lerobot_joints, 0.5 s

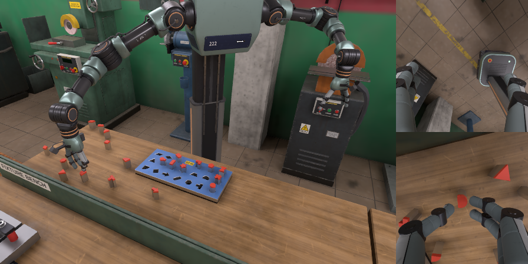R joints -10 65 58 74 -68 113, 312 -702 79, 0 0 -100, -81 -59 0, 22, tips 0 -20 145, 12 19 146, -12 19 146. L joints -23 84 112 -104 71 -67, 368 465 191, 0 0 -100, 0 -100 0, 126, tips 0 75 145, 12 -74 147, -12 -74 147. Torso joints 909. Base. Camera 1202 -515 730, -80 28 -53, 33 95 0
{"right_j1.pos": -10.0, "right_j2.pos": 64.8, "right_j3.pos": 57.9, "right_j4.pos": 73.8, "right_j5.pos": -68.1, "right_j6.pos": 112.5, "right_grip.pos": 18, "right_thumb_x.pos": 0.0, "right_thumb_y.pos": -20.4, "right_thumb_z.pos": 145.1, "right_index_x.pos": 11.5, "right_index_y.pos": 19.1, "right_index_z.pos": 146.5, "right_middle_x.pos": -11.5, "right_middle_y.pos": 19.2, "right_middle_z.pos": 146.4, "left_j1.pos": -23.3, "left_j2.pos": 84.2, "left_j3.pos": 112.2, "left_j4.pos": -104.4, "left_j5.pos": 70.7, "left_j6.pos": -66.6, "left_grip.pos": 100, "left_thumb_x.pos": 0.0, "left_thumb_y.pos": 75.1, "left_thumb_z.pos": 145.4, "left_index_x.pos": 11.5, "left_index_y.pos": -74.1, "left_index_z.pos": 146.5, "left_middle_x.pos": -11.5, "left_middle_y.pos": -74.1, "left_middle_z.pos": 146.5, "t1.pos": 909.0, "forward.pos": 0.0, "left.pos": 0.0, "turn_left.pos": 0.0}

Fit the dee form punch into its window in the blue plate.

{"right_j1.pos": -7.0, "right_j2.pos": 62.0, "right_j3.pos": 55.3, "right_j4.pos": 70.4, "right_j5.pos": -68.4, "right_j6.pos": 111.0, "right_grip.pos": 18, "right_thumb_x.pos": 0.0, "right_thumb_y.pos": -20.4, "right_thumb_z.pos": 145.1, "right_index_x.pos": 11.5, "right_index_y.pos": 19.2, "right_index_z.pos": 146.4, "right_middle_x.pos": -11.5, "right_middle_y.pos": 19.3, "right_middle_z.pos": 146.3, "left_j1.pos": -23.1, "left_j2.pos": 84.0, "left_j3.pos": 112.2, "left_j4.pos": -104.5, "left_j5.pos": 70.9, "left_j6.pos": -66.6, "left_grip.pos": 100, "left_thumb_x.pos": 0.0, "left_thumb_y.pos": 75.2, "left_thumb_z.pos": 145.4, "left_index_x.pos": 11.5, "left_index_y.pos": -74.1, "left_index_z.pos": 146.5, "left_middle_x.pos": -11.5, "left_middle_y.pos": -74.1, "left_middle_z.pos": 146.5, "t1.pos": 908.9, "forward.pos": 0.0, "left.pos": 0.0, "turn_left.pos": 0.0}
